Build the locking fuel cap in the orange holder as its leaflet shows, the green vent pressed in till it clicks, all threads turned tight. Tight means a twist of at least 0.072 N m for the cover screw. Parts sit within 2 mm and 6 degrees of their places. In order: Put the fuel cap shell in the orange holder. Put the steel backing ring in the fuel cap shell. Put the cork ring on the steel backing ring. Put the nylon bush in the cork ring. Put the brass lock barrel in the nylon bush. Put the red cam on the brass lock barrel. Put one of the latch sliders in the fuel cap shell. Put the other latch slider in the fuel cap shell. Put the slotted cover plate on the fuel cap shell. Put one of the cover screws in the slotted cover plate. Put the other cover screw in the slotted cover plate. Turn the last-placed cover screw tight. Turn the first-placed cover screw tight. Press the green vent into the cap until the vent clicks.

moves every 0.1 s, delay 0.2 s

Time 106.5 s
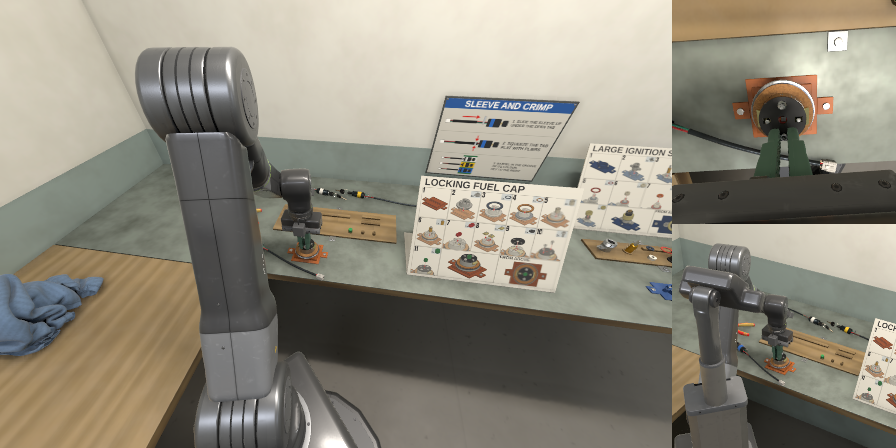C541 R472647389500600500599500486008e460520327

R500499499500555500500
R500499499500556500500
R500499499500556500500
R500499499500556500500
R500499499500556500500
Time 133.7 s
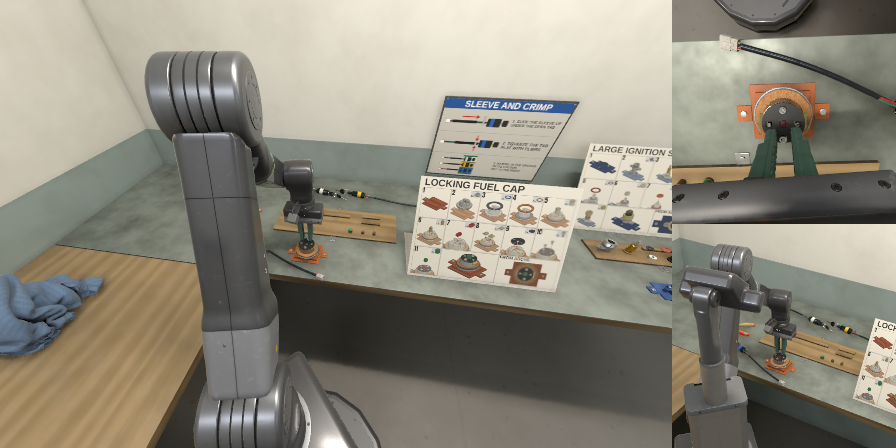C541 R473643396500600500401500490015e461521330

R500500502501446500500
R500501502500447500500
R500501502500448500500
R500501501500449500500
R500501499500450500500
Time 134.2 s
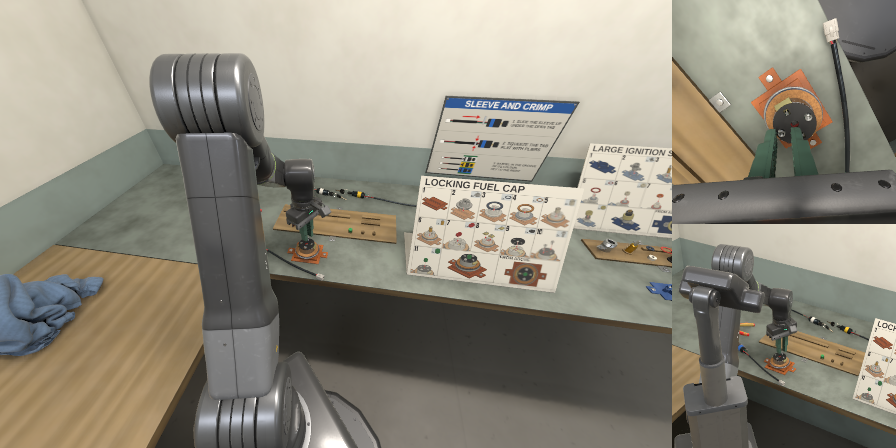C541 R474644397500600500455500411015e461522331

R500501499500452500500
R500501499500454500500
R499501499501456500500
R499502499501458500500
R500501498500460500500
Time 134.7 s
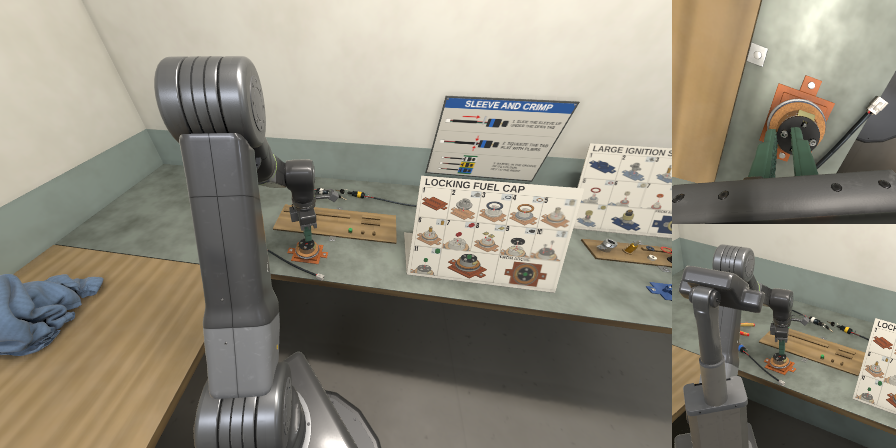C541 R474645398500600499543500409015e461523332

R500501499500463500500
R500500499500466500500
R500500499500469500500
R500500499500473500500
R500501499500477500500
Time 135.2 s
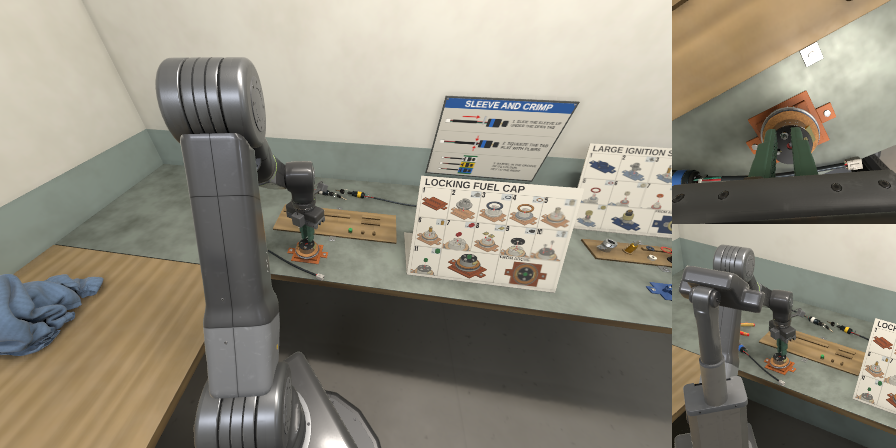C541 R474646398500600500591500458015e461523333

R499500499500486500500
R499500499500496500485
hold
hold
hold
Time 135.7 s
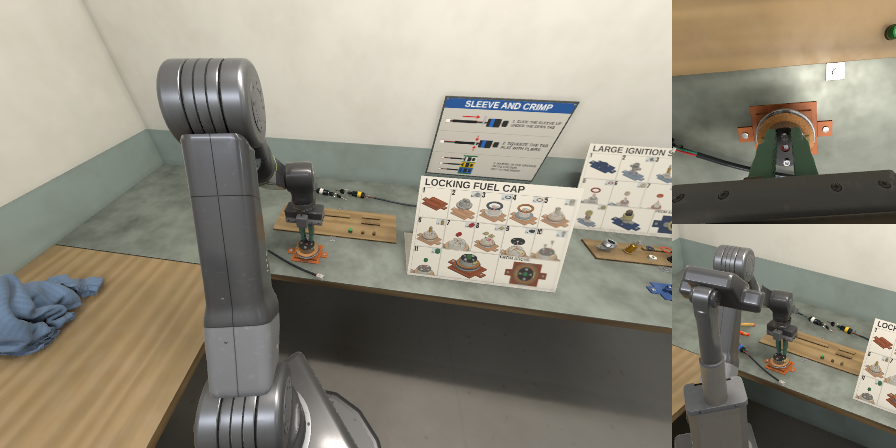C541 R474647398500600499599500484015e461523333

hold
hold
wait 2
R500499499501523500500
R500499499501546500500
R500499499500555500500
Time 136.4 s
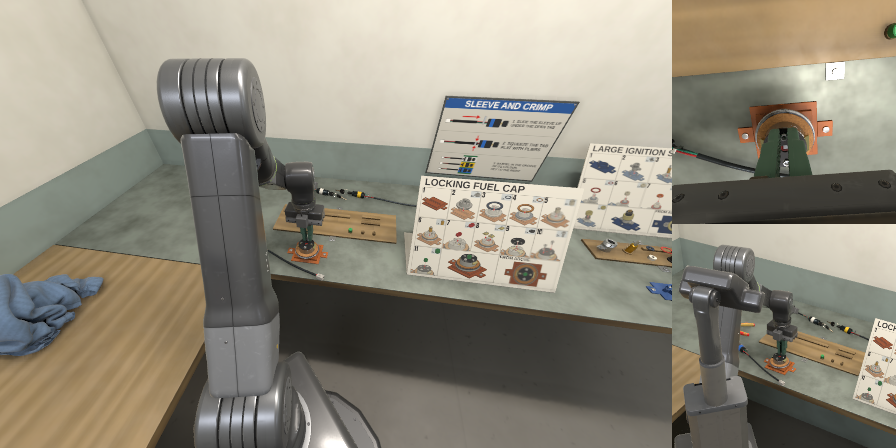C541 R474647398500600499598500480008e461523333

R500499499500556500500
R500499499500556500500
R500499499500556500500
R500499499500556500500
R500499499500556500500
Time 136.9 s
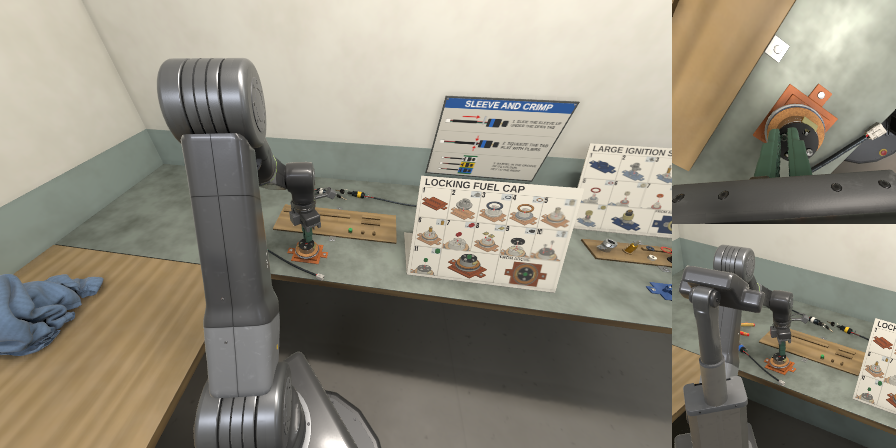C541 R474647398500600500534500406008e461523333

R500499499500556499500
R500499499500556499500
R499499499500556500500
R499499499500556500500
R500499499500556500500
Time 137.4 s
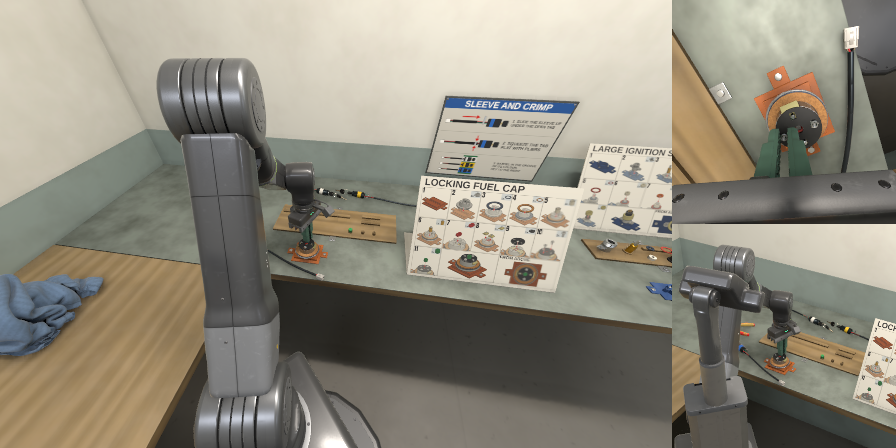C541 R474647398500600500435500424008e461523333

R500499499501555500500
R500499499501555500500
R500499499500556500500
R500499499500556500500
R500499499500556500500
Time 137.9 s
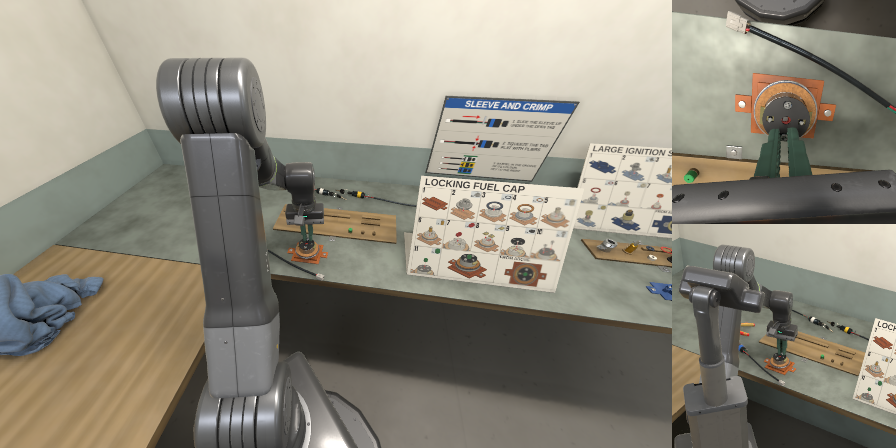C541 R474647398500600500404500528008e461523333

R500499499500556500500
R500499499500556500500
R500499499500556500500
R500499498500556500500
R500499498500556499500
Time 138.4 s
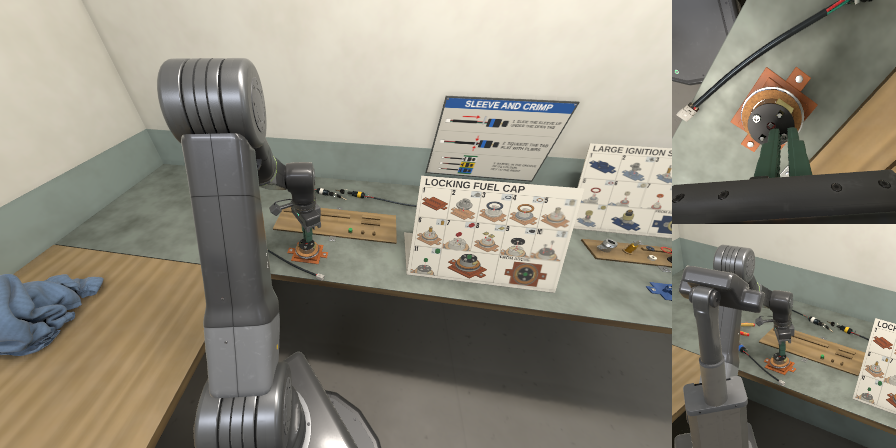C541 R474647398500600500466500594008e461523333

R500499499500556499500
R499499499500556500500
R499499499501556500500
R499499499501556500500
R500499499500552500510
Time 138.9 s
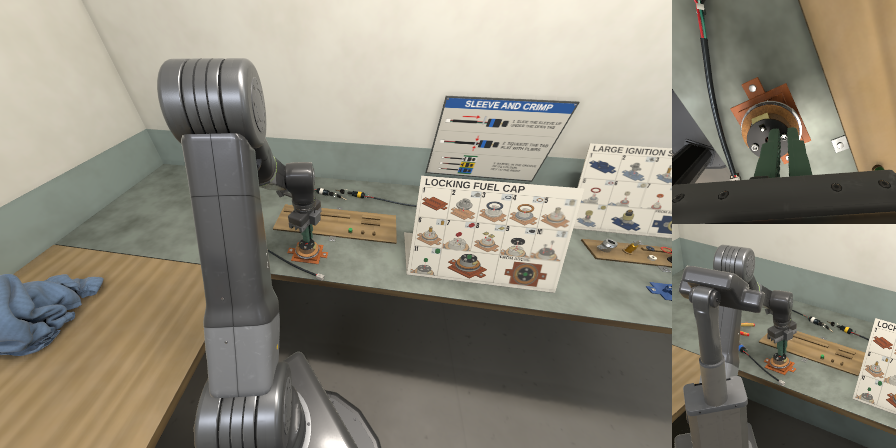C541 R474647398500600500565500576008e461523333

R500499499500533500507
hold
hold
hold
R500500498500500500500
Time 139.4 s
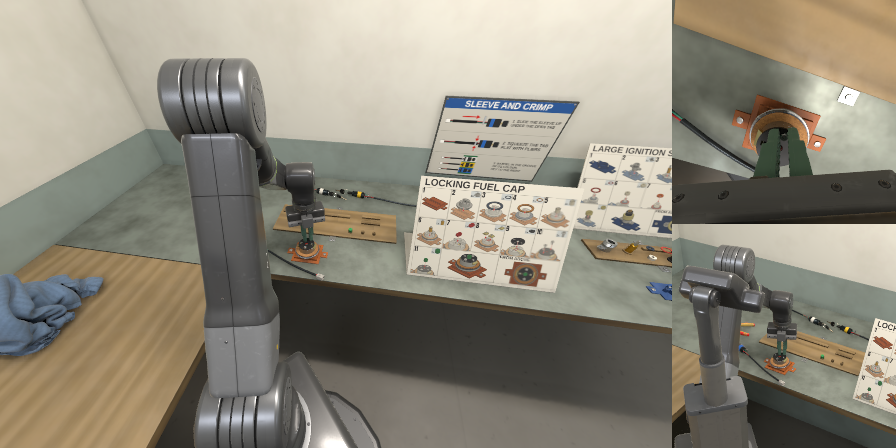C541 R474647398500600500597500526018e461523333

hold
R500499499
hold
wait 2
R499499499500477500500
R499499499500453500500
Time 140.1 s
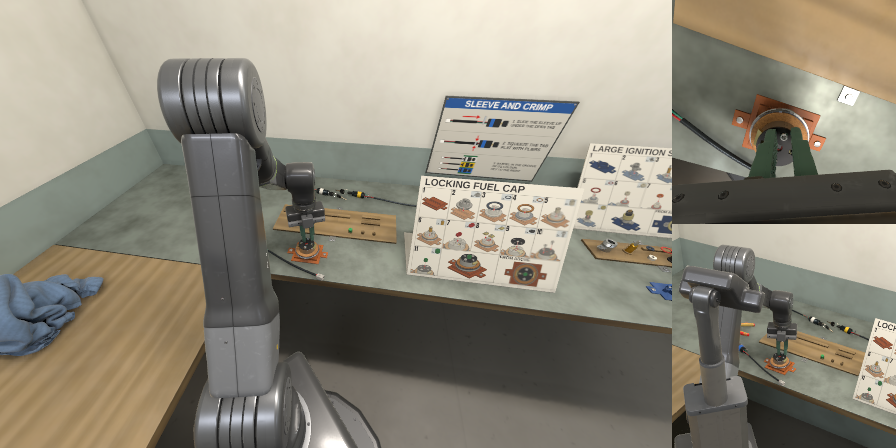C541 R474647398500600500597500526015e461523333

R500500499500445500500
R500500499500444500500
R500499499500444500500
R500499499500444500500
R500499498500444500500
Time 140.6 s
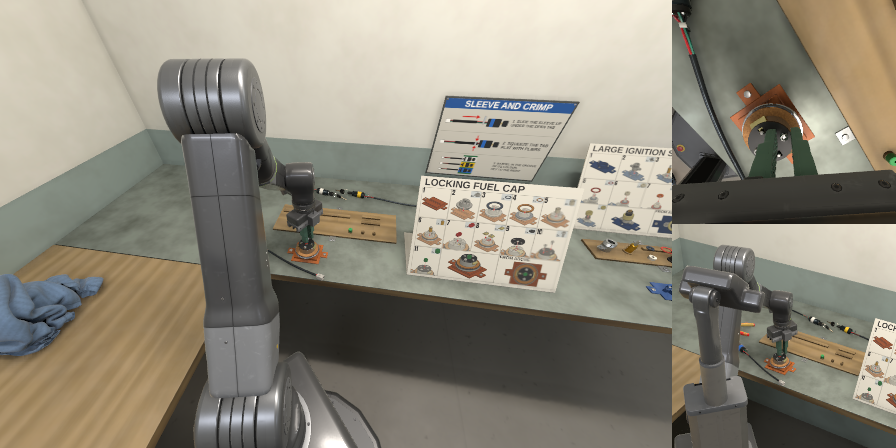C541 R474647398500600500534500594015e461523333

R500499498500444500500
R499499499500444501500
R499499499500444501500
R500499499500444500500
R500499499500444500500
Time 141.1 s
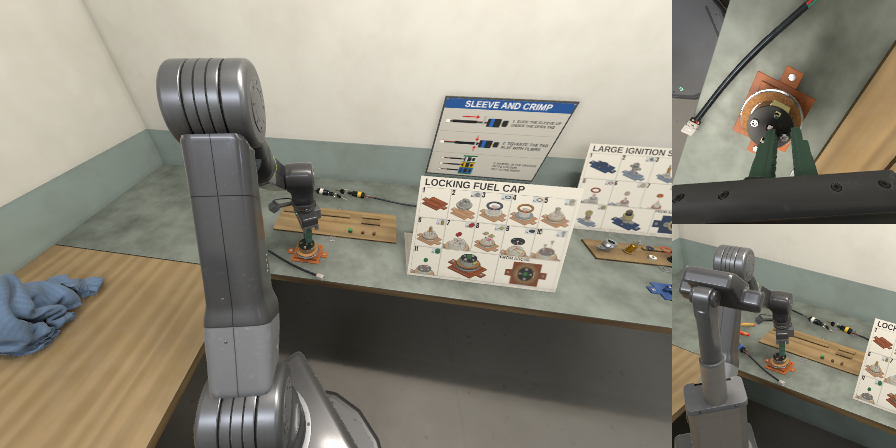C541 R474647398500600500435500576015e461523333

R500499499500444500500
R500499499500445500500
R500499499500445500500
R499499499500444500500
R500499499500444500500
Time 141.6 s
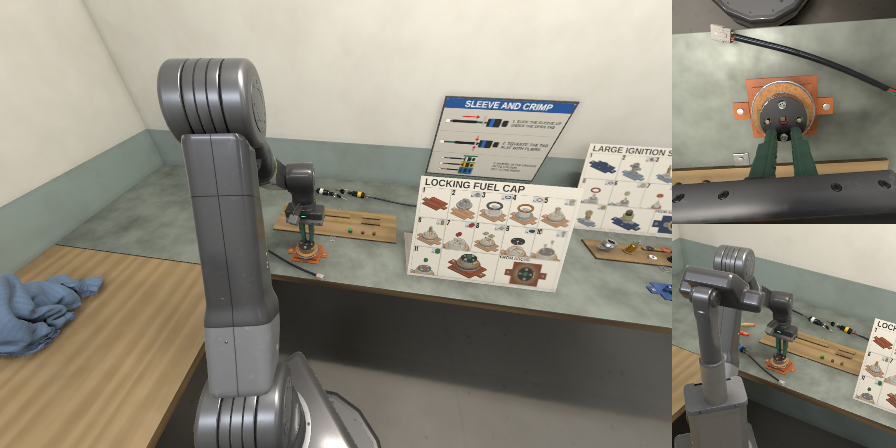C541 R474647398500600500400500493015e461523333

R500499499500444500500
R500500499500444500500
R499500499500444500500
R499499499500444500500
R500499499501444500500
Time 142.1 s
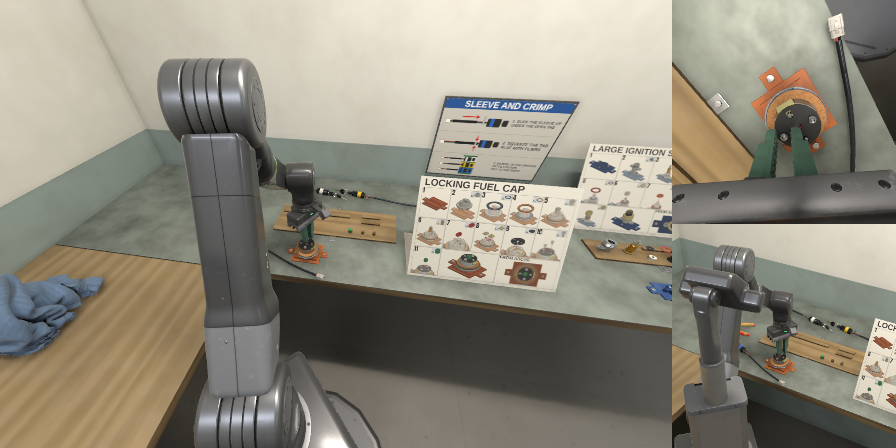C541 R474647398500600499466500406015e461523333

R500499498501444500500
R500499498500444500500
R500499499500444500500
R500499499500444500500
R500499499500444500500
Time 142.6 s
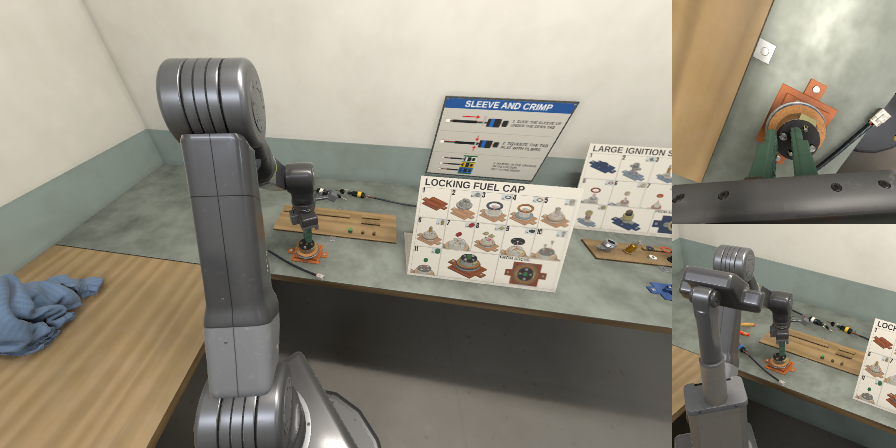C541 R474647398500600500556500417015e461523333

R499499499500448500485
R499499499500468500500
R500499499500488500500
hold
hold
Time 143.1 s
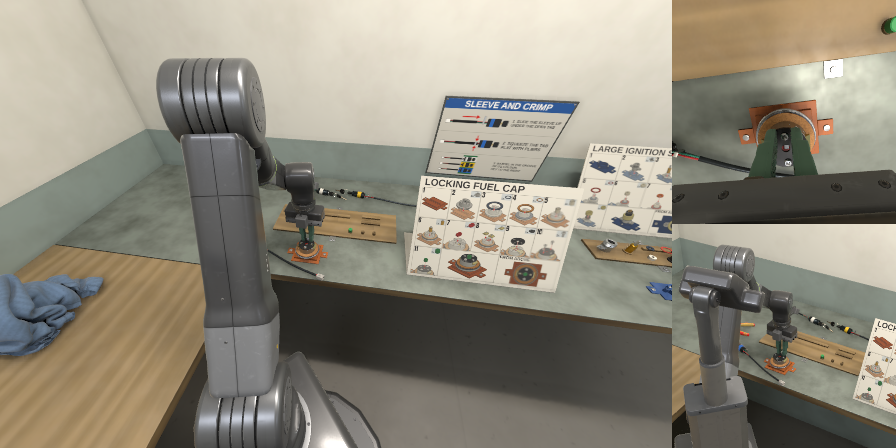C541 R474647398500600500599500484008e461523333

hold
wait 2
R500500499500523500500
R500500499500547500500
R500500499500556500500
R500500499500556500500
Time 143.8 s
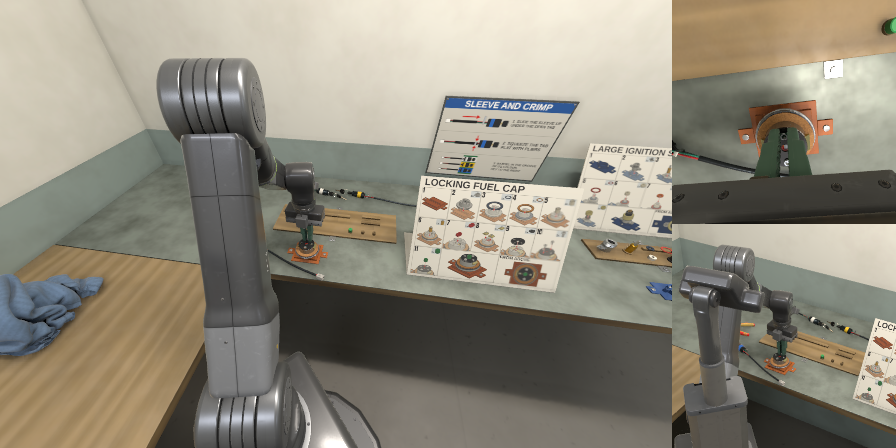C541 R474647398500600500592500462008e461523333

R500500499500556500500
R500500499500556499500
R500500499500555499500
R500500498500555500500
R500500498500556500500
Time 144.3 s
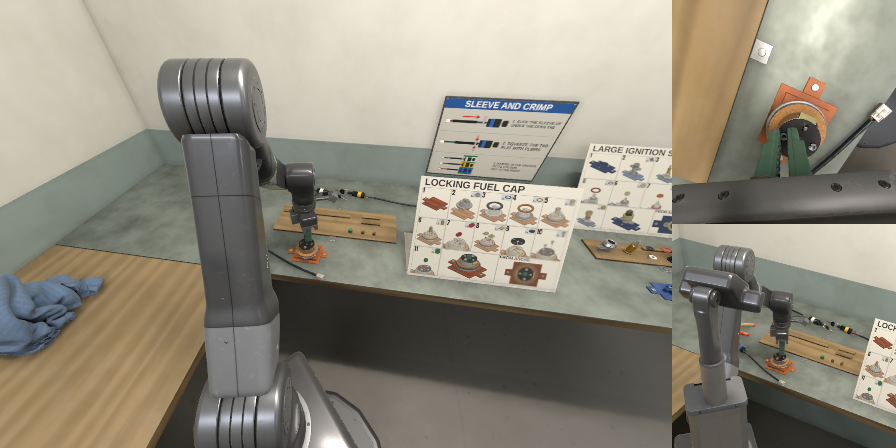C541 R474647398500600500513500401008e461523333

R500500498500556500500
R500500499500556500500
R500500499500556500500
R500500499500556500500
R499500499500556500500
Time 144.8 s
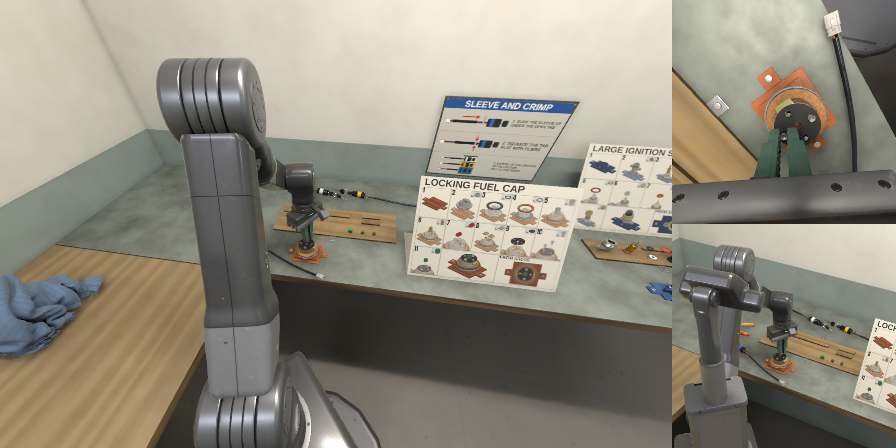C541 R474647398500600500421500439008e461523333

R499500499500556500500
R499500499500556500500
R500500499500556500500
R499500499500556500500
R499500499500556500500
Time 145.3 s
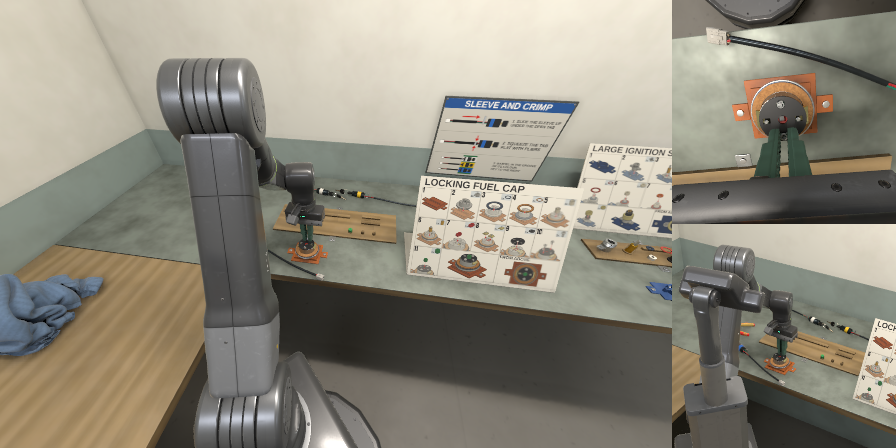C541 R474647398500600500407500538008e461523333

R499500499500556500500
R500500499501556500500
R500500499501556500500
R500500499500556500500
R499500499500556500500
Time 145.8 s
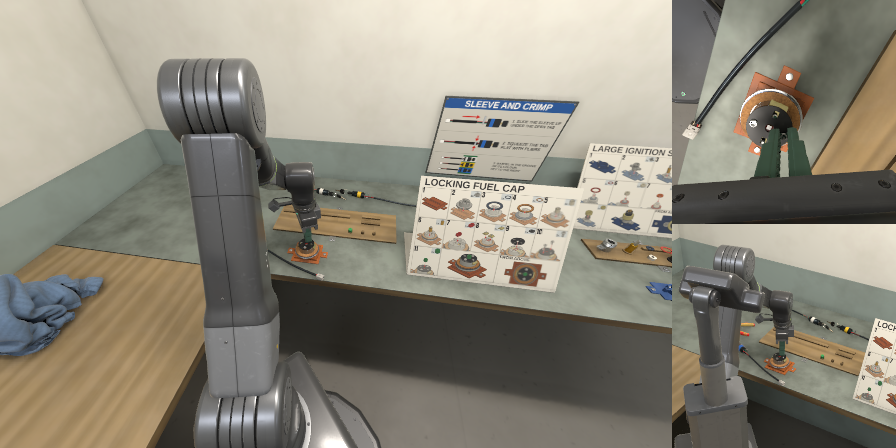C541 R474647398500600500487500599008e461523333

R499500499500556500500
R499500499500556500500
R500500499500556500500
R500500499500552500510
R500500499500532500507
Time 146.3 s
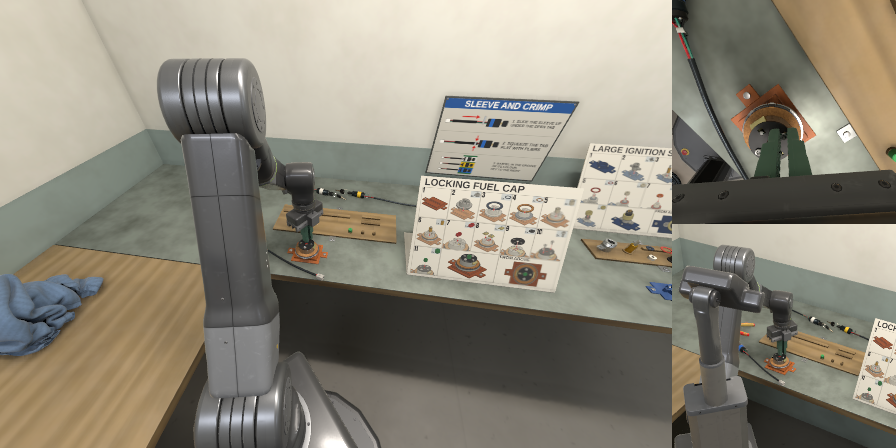C541 R474647398500600499579500561008e461523333

R500500499500512499500
R500500499
hold
hold
hold
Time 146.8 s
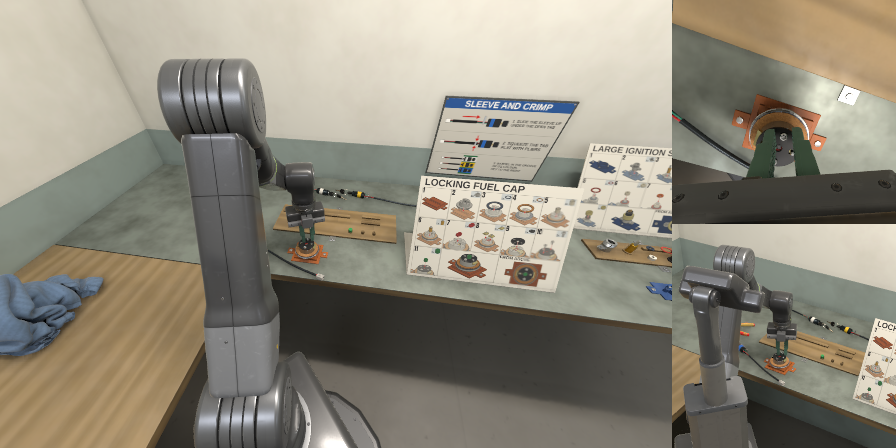C541 R474647398500600499597500525015e461523333

hold
R500499499501476500500
R500499499501453501500
R499499499500445500500
R499499499500445500500
R499499499500444500500
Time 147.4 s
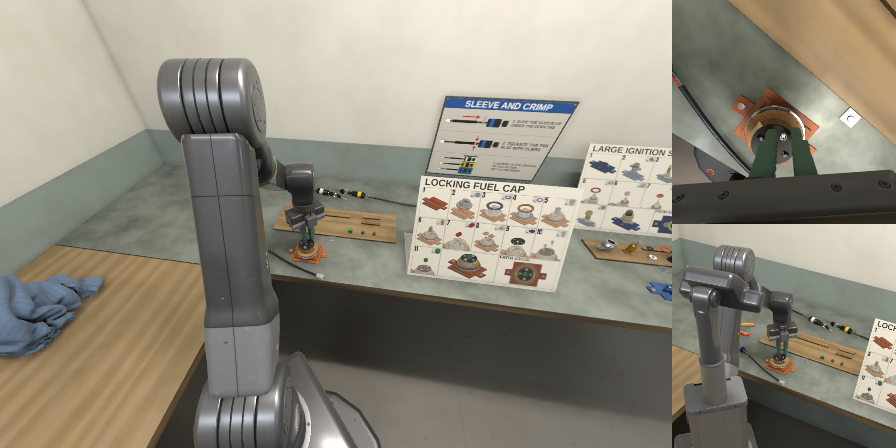C541 R474647398500600500569500572015e461523333

R501499499500444500500
R500499499500444500500
R500499499500444500500
R500499499500444500500
R500499499500444500500
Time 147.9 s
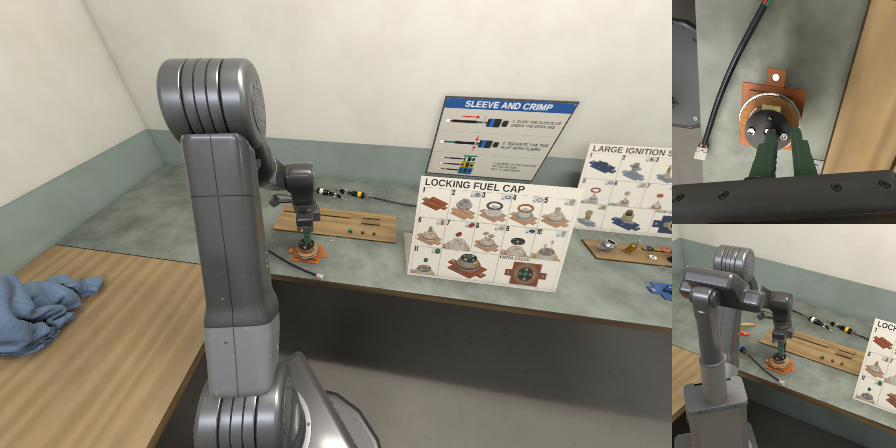C541 R474647398500600500462500593015e461523333

R499500499500444500500
R499500498500444500500
R500499498500444500500
R500499499500444500500
R500499499500444500500
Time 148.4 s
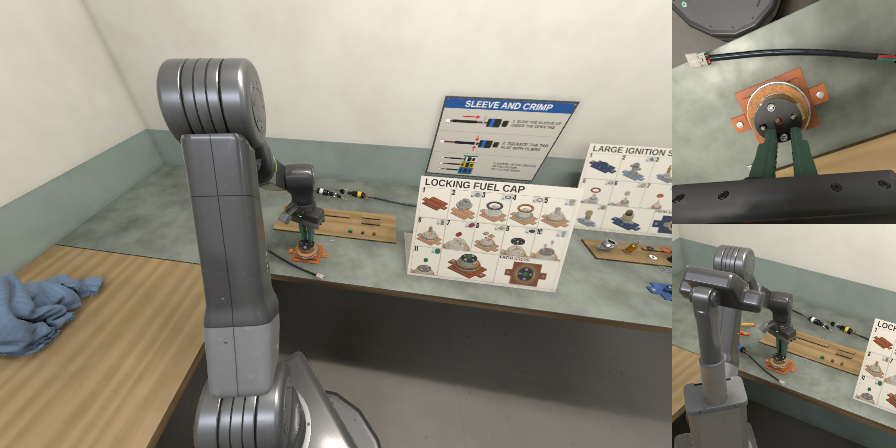C541 R474647398500600500403500524015e461523333

R500499499500444500500
R500499499500444500500
R499499499500444500500
R499499499500444500500
R500499499500444500500
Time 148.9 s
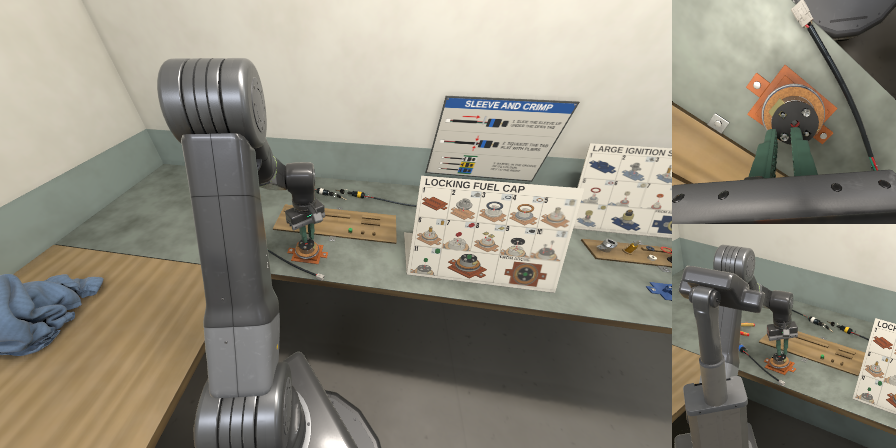C541 R474647398500600500439499421015e461523333

R500500499501444500500
R500500499501444500500
R500499499500445500500
R500499499500445500500
R500499499500444500500
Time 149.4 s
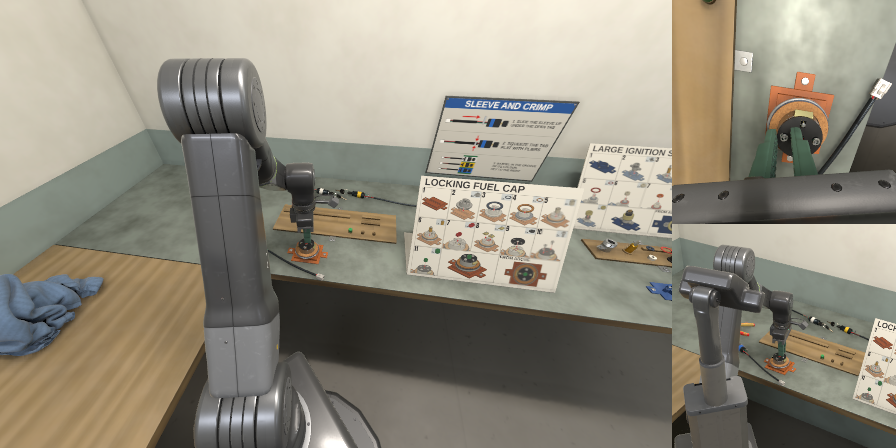C541 R474647398500600500528500404015e461523333

R500499498500444500500
R499499499500444500500
R499499499500448500485
R500499499501467500500
hold
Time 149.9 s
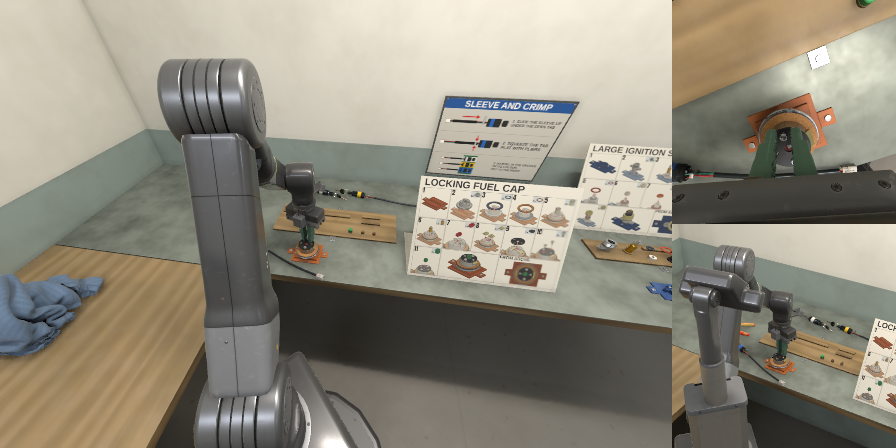C541 R474647398500600499597500474015e461523333

R500500499500498500500
hold
hold
R500500499500524500500
R500500499500547500500
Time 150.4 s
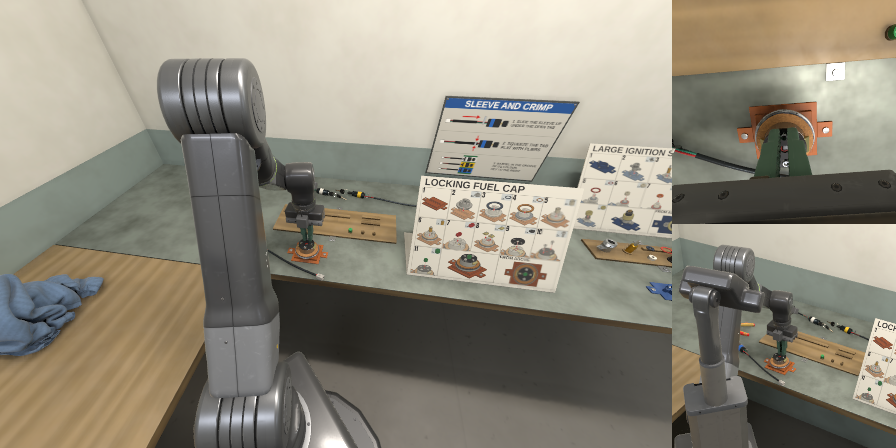C541 R474647398500600500599500485008e461523333

R500500499500555500500
R500500499500556500500
R500500499500556500500
R499500499500556500500
R499500499500556499500
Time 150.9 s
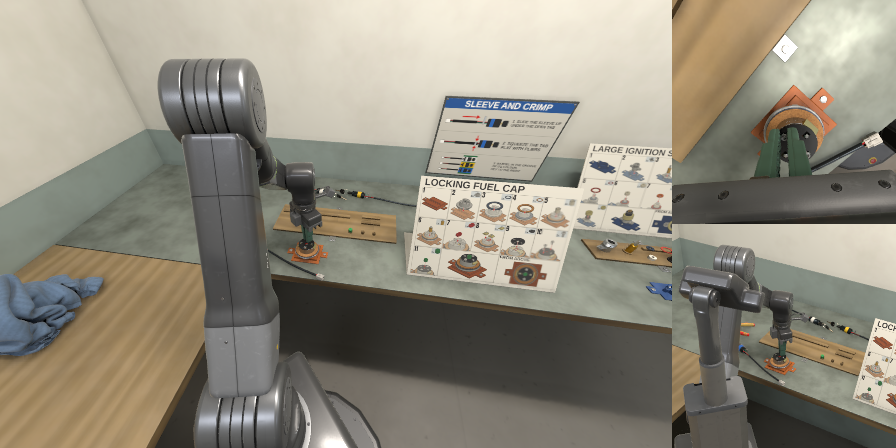C541 R474647398500600500534500406008e461523333

R499500499500556499500
R500500499500556500500
R500500499501556500500
R500500499501556500500
R500500499500556500500
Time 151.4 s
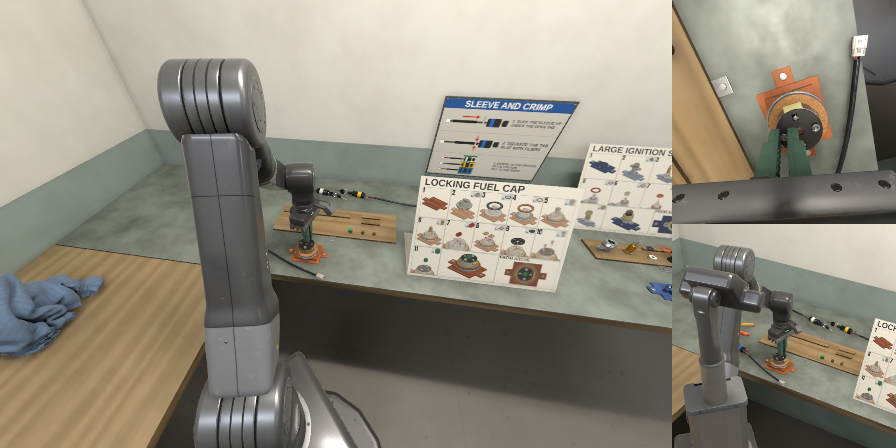C541 R474647398500600500443500418008e461523333

R500500499500556500500
R500500499500556500500
R500500499500556500500
R500500499500556500500
R500500499500556500500
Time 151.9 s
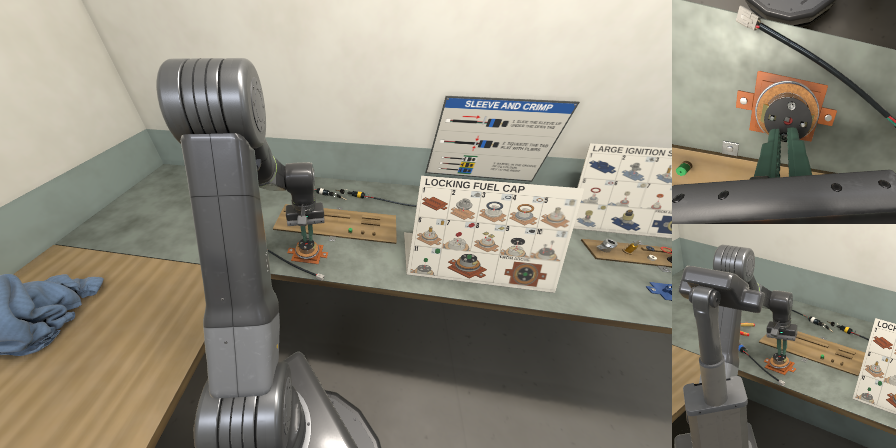C541 R474647398500600500402500518008e461523333

R500500499500556500500
R500500499500556500500
R500500499500556500500
R500500499500555500500
R500500499500555500500
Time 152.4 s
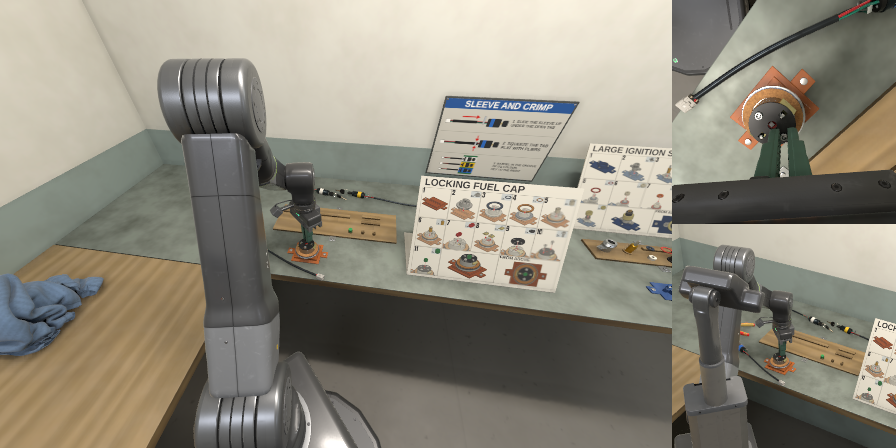C541 R474647398500600500457500590008e461523333

R500500499500556499500
R500500499500556499500
R500500499500556500500
R500500499501556500500
R500500499501556500500
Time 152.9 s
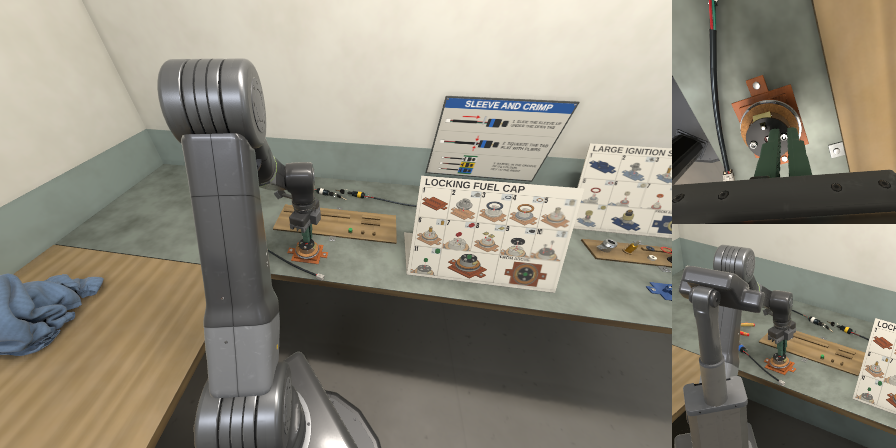C541 R474647398500600500565501576008e461523333

R500500499500552500510
R500500499500533500507
R500500498500512499500
hold
hold
